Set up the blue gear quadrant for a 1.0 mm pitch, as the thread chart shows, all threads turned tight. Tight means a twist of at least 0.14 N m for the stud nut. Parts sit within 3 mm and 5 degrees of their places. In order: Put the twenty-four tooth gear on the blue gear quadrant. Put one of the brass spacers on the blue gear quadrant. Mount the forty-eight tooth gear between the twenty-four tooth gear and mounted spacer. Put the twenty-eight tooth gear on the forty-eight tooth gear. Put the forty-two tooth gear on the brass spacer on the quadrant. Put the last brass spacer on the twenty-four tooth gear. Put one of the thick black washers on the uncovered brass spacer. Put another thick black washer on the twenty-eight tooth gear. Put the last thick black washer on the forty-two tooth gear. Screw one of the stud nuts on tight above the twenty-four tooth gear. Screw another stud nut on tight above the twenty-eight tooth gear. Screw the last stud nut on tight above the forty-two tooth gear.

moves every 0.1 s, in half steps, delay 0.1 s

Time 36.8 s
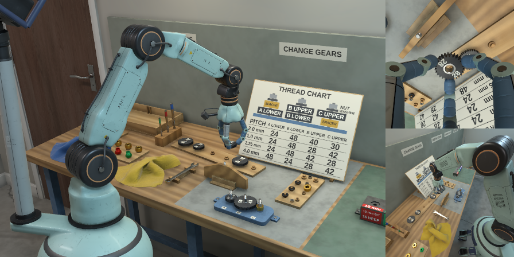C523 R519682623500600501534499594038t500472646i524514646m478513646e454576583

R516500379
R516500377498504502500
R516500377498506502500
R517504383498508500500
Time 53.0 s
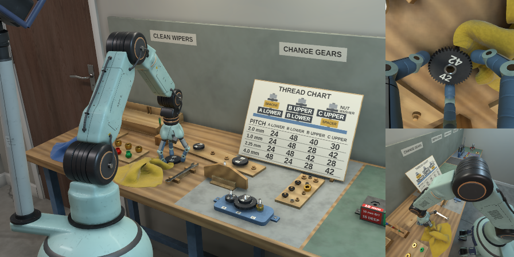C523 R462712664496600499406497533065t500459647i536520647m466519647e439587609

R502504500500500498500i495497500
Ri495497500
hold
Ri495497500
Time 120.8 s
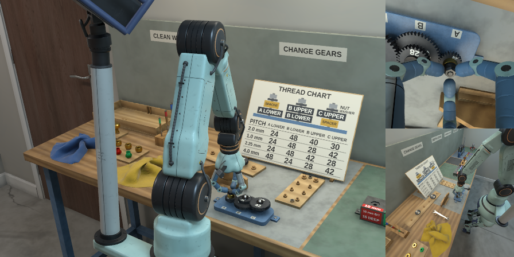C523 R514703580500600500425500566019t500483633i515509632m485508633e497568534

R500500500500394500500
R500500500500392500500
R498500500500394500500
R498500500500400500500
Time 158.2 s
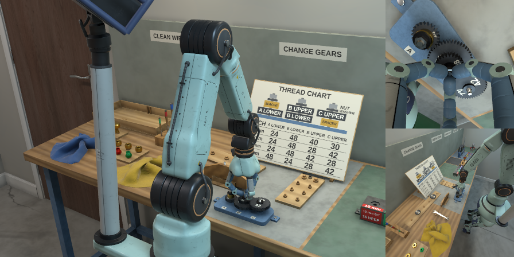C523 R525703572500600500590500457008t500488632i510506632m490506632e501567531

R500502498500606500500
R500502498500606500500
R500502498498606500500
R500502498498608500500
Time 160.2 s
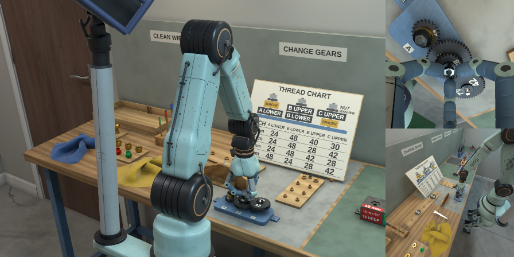C523 R525703571500600500600500501019t500483632i515509632m485509632e501567531

R500500502502394500500
R500500500500394502500
R500500500500394500500
R500500500500396500500
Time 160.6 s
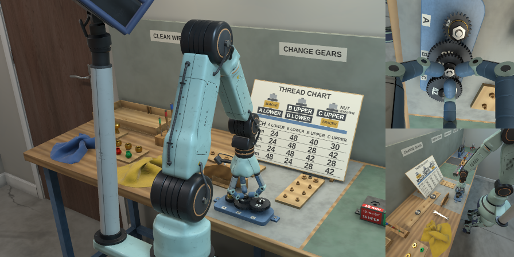C523 R525703572500600500568500573019t500483632i515509632m485509632e501567531

R500500500500394500500
R500500502500394500500
R500500502500394500500
R500500500500394500500
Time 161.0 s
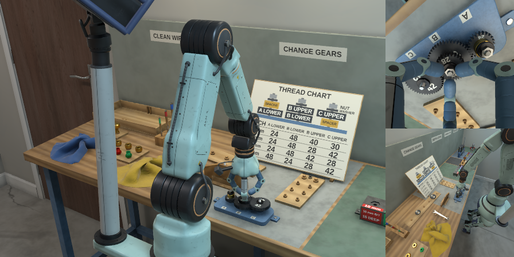C523 R525703572500600500495500600019t500483632i515509632m485509632e501567531

R498500500500394500500
R498500500500394500500
R500500500500394500500
R500500500500392500500
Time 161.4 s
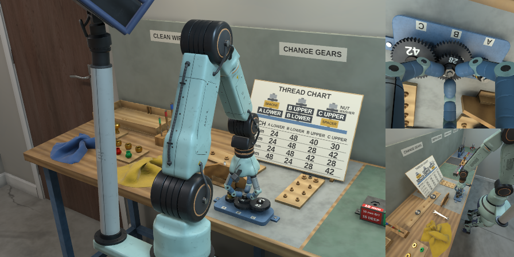C523 R525703572500600500425500566019t500483632i515509632m485509632e501567531

R500500500500394500500
R498498500500394500500
R498498500500402500500
R500500498500436500500
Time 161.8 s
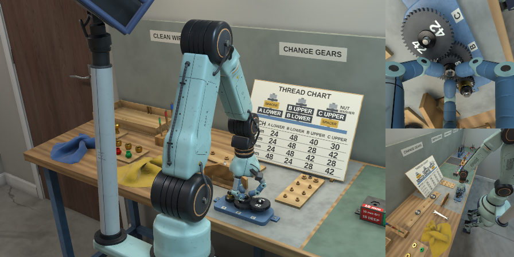C523 R525703572500600500400500492019t500483632i515509632m485509632e500567530

hold
R500500500
hold
Rt500505500i496498500m504498500
hold
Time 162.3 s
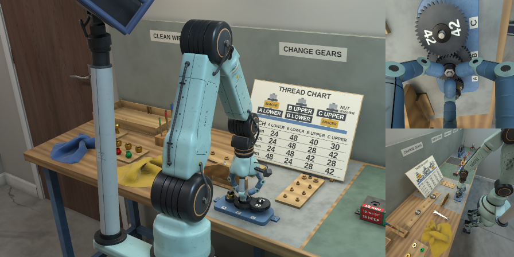C523 R525703572500600500404500474019t500483632i515509632m485509632e501567530

Ri496498500m504498500
Rt500504500i496497500m504497500
R500500500500508500500t500504500i496497500m504497500
R500500500500546500500t500499500i496497500m504497500
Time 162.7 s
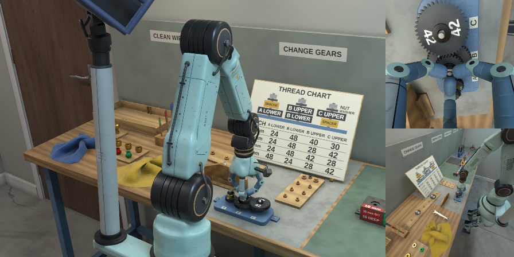C523 R525703572500600500403500475008t500488633i510506633m490506632e500567530

R500502500500584500500t500503498i495497497m505497497
R500502500500602500500t500511491i486492487m514492487
R502502500500606500500t500518486i478488477m522488477
R502502500500606500500t500520483i476486473m525487473
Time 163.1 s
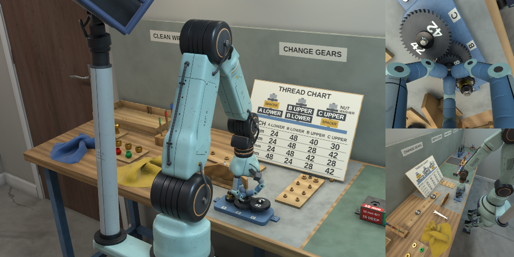C523 R525702572500600500406500535007t500488633i510506633m490505633e500567530

R502502500500604500500t500519484i476486474
R502502500500604500500
R502502500500606500500
R502502500500604500500
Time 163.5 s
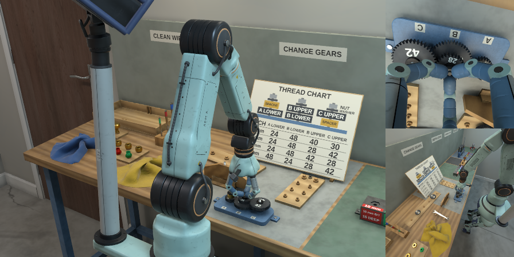C523 R525703572500600500460500592007t500489633i510506633m490506633e500567530

R502502500500604502500
R502502500500606502500
R502502498500604500500
R502502498500604500500
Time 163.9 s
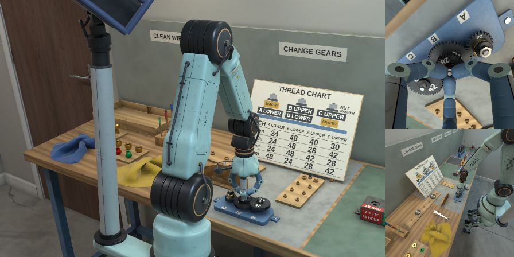C523 R525703572500600500537500593007t500488633i510506633m490506633e501567531

R502502498500606500500
R502502498498606500500
R502502498498606500500
R502502498500604500500
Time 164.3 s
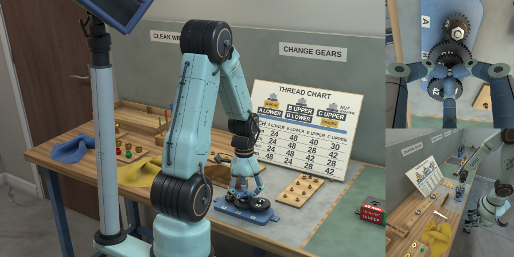C523 R525703572500600500592500539007t500488633i510506633m490506633e501567531

R502502498500600498500
R500502498500580498500
R500502498500556500500
R502502498500532500500
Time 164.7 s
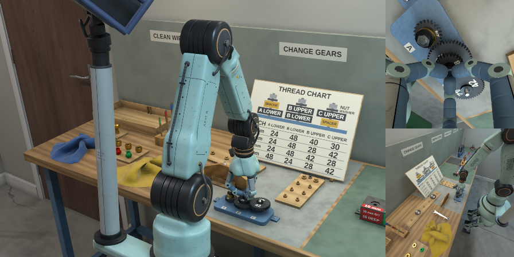C523 R525703572500600500597500475008t500488633i511506633m490506633e501567530

R502502498
hold
hold
Rt500510493i485492488m514491488
R502502498500502502500t500501500i499500500m501500500
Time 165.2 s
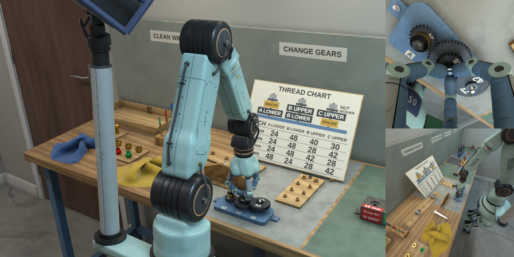C523 R525703572500600500594500466008t500488633i512505633m491507633e500567530

Rt500498500i502501500m498501500
R502500500t500496500i504502500m496502500
R500490500t500494500i505504500m493504500
R502478500500498500500t500496500i503503500m495502500
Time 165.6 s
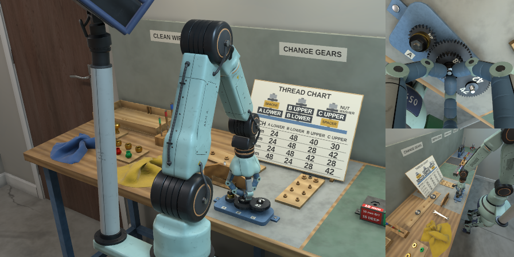C523 R525702571499600500594501465013t500485633i514506633m489508633e500567530

R511466506500490500500i501502499
R525458517500480500500
R548464534500472500500
R570476548500464500500
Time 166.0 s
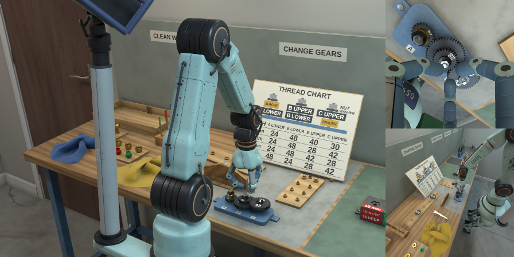C523 R529694574500600501597500475020t500482633i515509633m485509633e500566527

R585488557500454500500
R590496561500446500500
R592500561500442498500
R590502561500440498500
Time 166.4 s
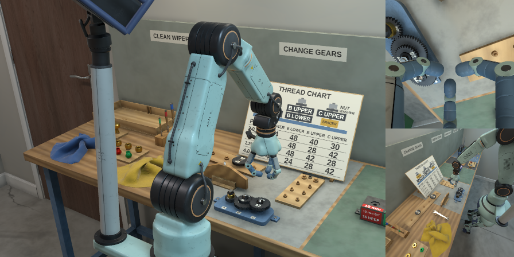C523 R548692586499600500599501512020t500482633i515509632m485509633e510572537

R590508561500440500500
R592514563500438500500
R588524560502440498500
R586530558502444498500
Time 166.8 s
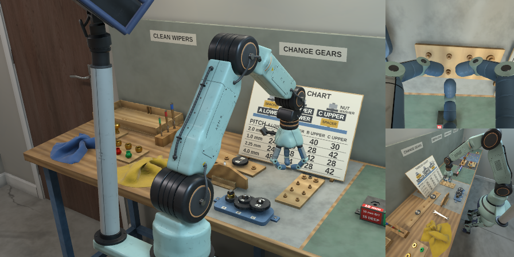C523 R568694600499600499584501555020t500482633i515509632m485509633e522584547

R575534552502452498500
R563534543502462498500
R543526529502474498500
R525516517500484498500
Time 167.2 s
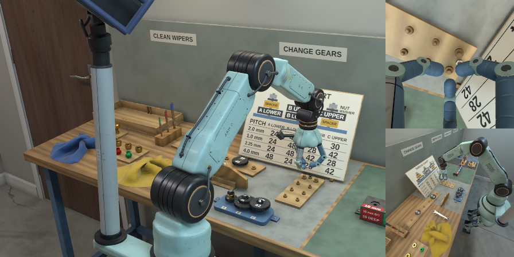C523 R583701610499600500561501579020t500482633i515509632m485509633e532598555

R511506508
hold
hold
hold
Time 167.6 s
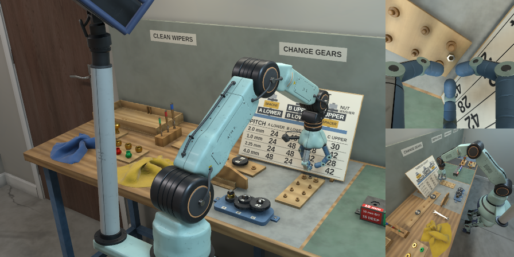C523 R585703611500600500557500582020t500482633i515509632m485509633e532600555

R500510502
R499522504500498500500
R499532504
R500532502
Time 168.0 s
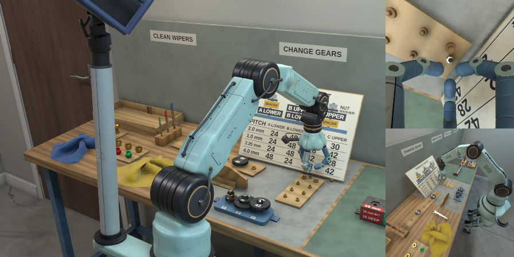C523 R585706612500600500557500582020t500482633i515509632m485509633e533602557

R500530500
R500526500
R500520500
R500518500t500506499i496498500m505497499
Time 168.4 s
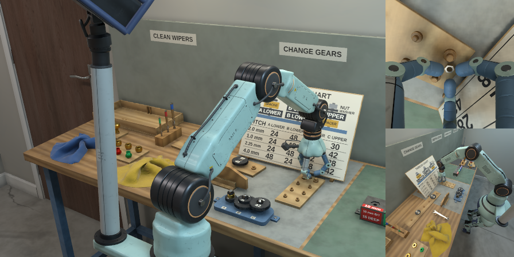C523 R585712612500600500557500582020t500482633i515509632m485509633e535604558

hold
R500504500502502500500i496498500m505497500
Rt500504500i496498500m504497500
R500500500500498500500t500500499i498499499m501499499
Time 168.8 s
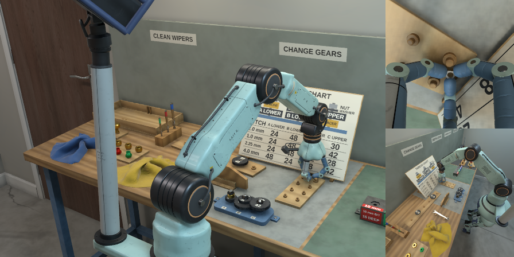C523 R585714612500600501557500582011t500487632i512507633m489507633e535605558

Rt500502499i496498497m503497497
R500502500500502500500t500503497i494497495m505497495
R500500500t500503498i495497496m505497496
hold
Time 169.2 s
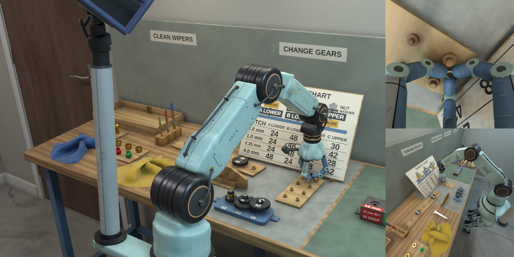C523 R585714612500600500557500582009t500488632i511506632m490506632e535605558

hold
R500494500
R500486500i496498498
R500482500
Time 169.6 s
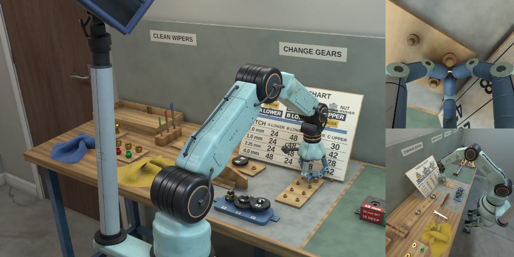C523 R585713612500600501558500582009t500488632i511506632m490506632e534604558

R500478500500498500500
R500470500500486500500
R496460497500472500500
R490446490500456500500
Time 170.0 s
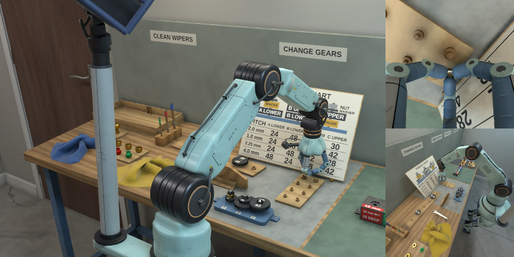C523 R585707612500600501551500586008t500488632i511506632m490506632e533601556

R483438482500442500500
R471444472500436500500
R461452462498430500500
R452464454498422502500
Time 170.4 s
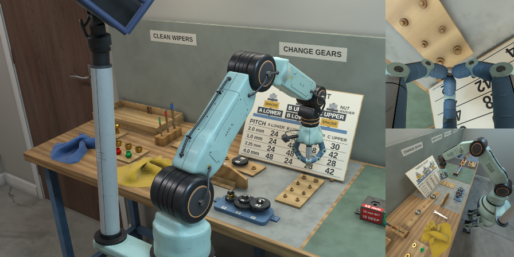C523 R580695607500600501510499600008t500488632i511506632m490506631e526589550

R445476446500414502500
R440488441500408502500
R438496441500406500500m503498498
R438498441500406500500
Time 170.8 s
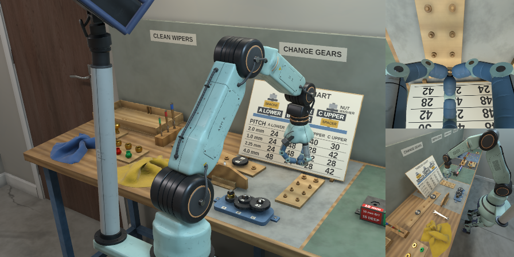C523 R568690595500600501447499585008t500488632i511506632m490506631e518578541

R439500439498406500500
R439500439498406502500
R437500439498406502500
R435500436500406500500
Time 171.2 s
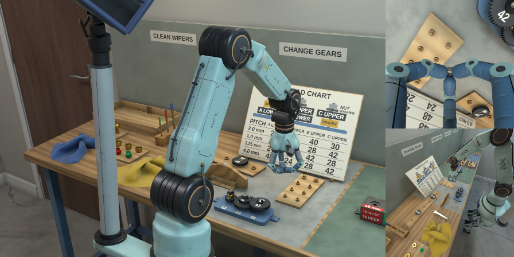C523 R554690582500600500404500529008t500488632i511506632m490506632e509570532

R432500434500406500500
R435500438500414502500
R443500446498428502500
R461500462498450502500
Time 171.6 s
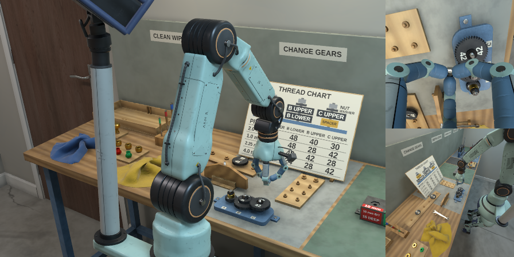C523 R540690569500600501407500464008t500488632i511506632m490506632e499564522

R476500477500470500500
R490500490
R497500495500498502500
R500500500
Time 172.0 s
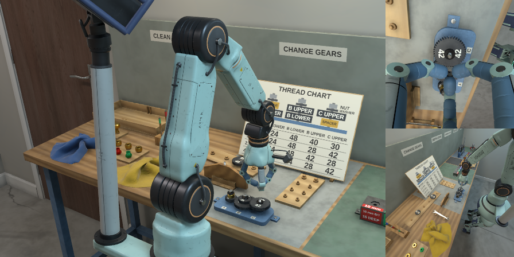C523 R535690564500600501416501446008t500488632i511506632m490506632e497563520

hold
hold
R500510500500498500500
R500522500
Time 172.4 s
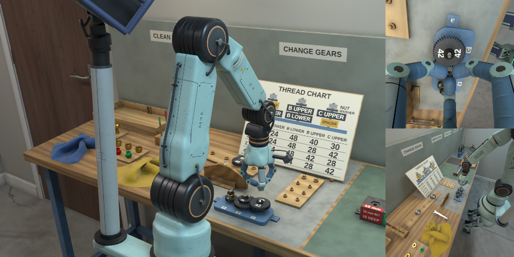C523 R535691564500600500416500446008t500488632i511506632m490506632e497563520

R502538500500496500500
R502546502500496500500
R502538502
R500524500500498500500
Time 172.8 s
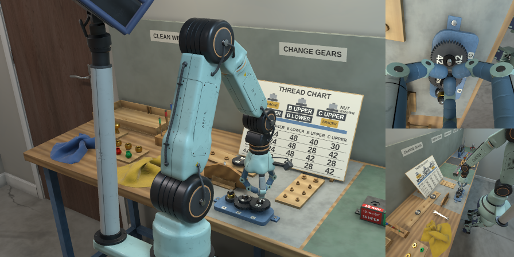C523 R535699564499600500417500444008t500488632i511506632m490506632e503566526

R500516498
R500512500
R500506500
hold
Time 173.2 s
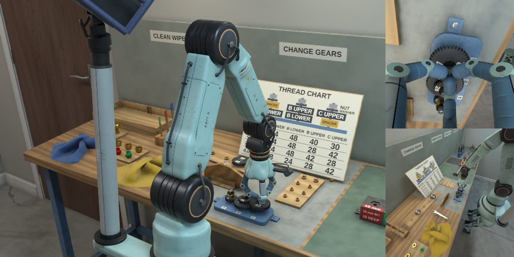C523 R535702564499600500417500444008t500488631i511506632m490506631e504567528

hold
R500502502500546498500t500503497i496497497
R500502502500592498500t500504497
R500502502500606500500
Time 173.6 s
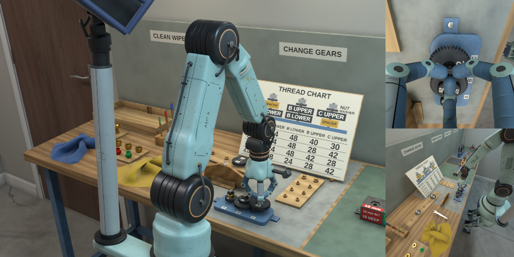C523 R535702564500600501404500474008t500488631i511506632m490506631e504567528

R502502502500610500500
R502502500498612500500
R502502500500608500500
R502502500500608500500
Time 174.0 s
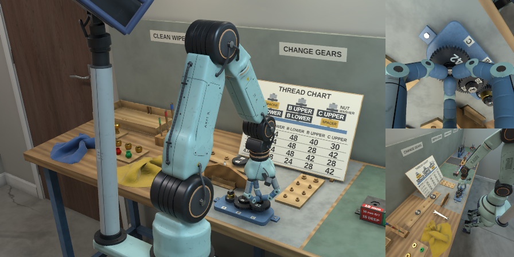C523 R536702564500600500415500553008t500488631i511506631m490506631e504567528

R502502500500610500500
R502502500500608500500
R502502500500608500500
R502502500500610500500
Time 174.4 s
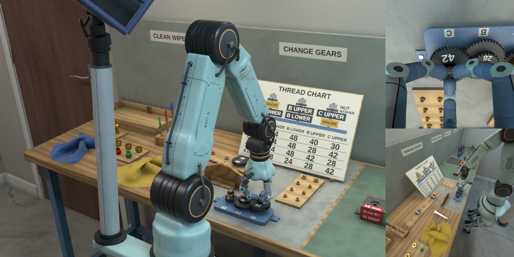C523 R536702564500600500481500598008t500488631i511506631m490506631e504567528

R502502500500610500500
R502502500500610500500
R502502498500608500500
R500502498500610500500
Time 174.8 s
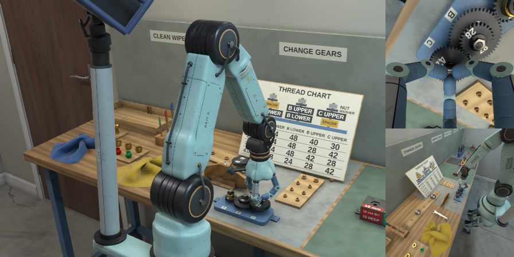C523 R536702564500600500558500581008t500488631i511506631m490506631e504567528

R500502498500612500500
R500502498500610500500
R500502498500612500500
R500502498500612500500
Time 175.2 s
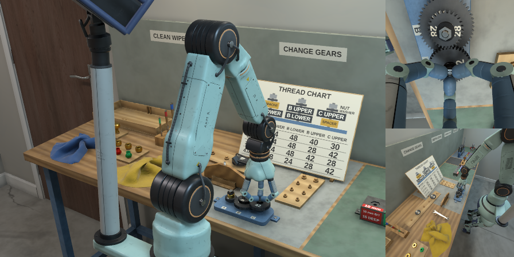C523 R536702564500600500599500512008t500488631i511506631m490506631e504567528

R500502500500610500500
R500502500500608500500
R500502500500610500500
R498502500500610500500
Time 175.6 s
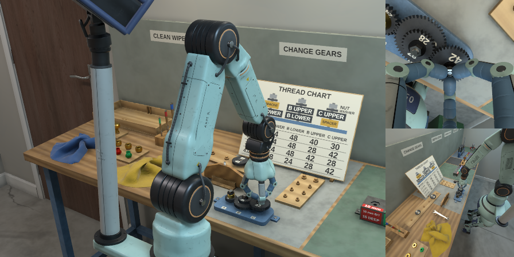C523 R535702564500600500577500436008t500488631i511506631m490506631e504567528

R500502500500612500500
R500502500500610500500
R500502500500610500500
R500502500500608500500
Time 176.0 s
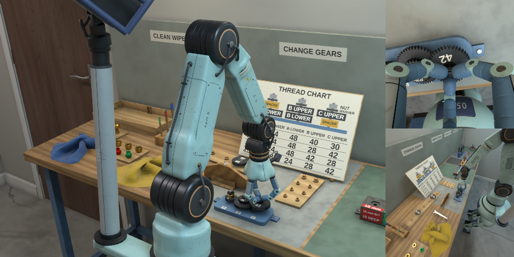C523 R535702564500600501504501400008t500488631i511506631m490506631e504567528

R500502500498602502500t500503498i497497498m502498499
R500502500498564502500t500501500i499499500m501499500
R500502500500522500500t500499500i501501500m499501500
Rt500497500i503502500m497502500
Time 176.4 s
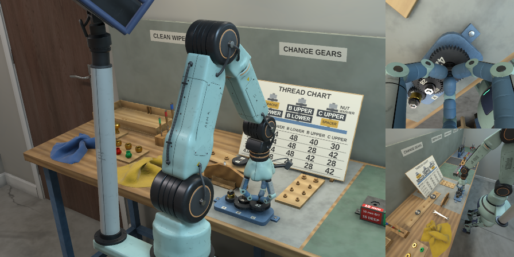C523 R535702564500600500458500409008t500488631i511506631m490506631e504567528

R500502500500494500500t500496500
R500500500500456500500m497502500
R500500498500416500500t500498501i502501501m497501501
R500500498500398500500m498501501
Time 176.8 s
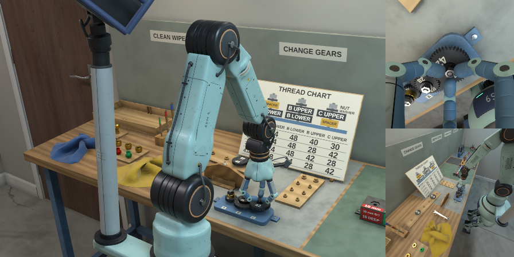C523 R535703564500600500488500401016t500484631i514508632m487508631e504567528

R500500498500394500500t500499501i501501501
R502500500500392500500m499501501
R502500500500394500500
R500500500500394502500
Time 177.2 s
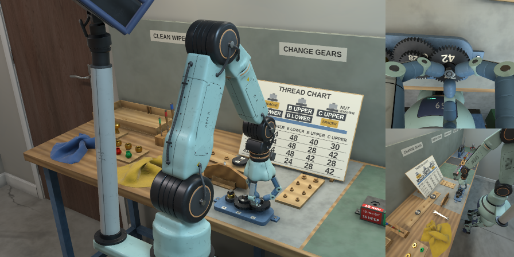C523 R536703564500600500564500423018t500483632i515508632m485508633e504567528

R500500500502394502500
R502500500502396500500
R502500500500394500500
R500500500500394500500
